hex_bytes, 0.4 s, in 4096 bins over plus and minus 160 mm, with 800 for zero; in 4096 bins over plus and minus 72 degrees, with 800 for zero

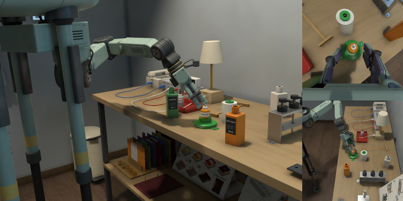R 173 315 1181, 55 83 -9, -6 -7 -100, 60. Camera 1166, -1 25 97, 100 5 0

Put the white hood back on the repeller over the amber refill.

9B27C28428496B96F654B
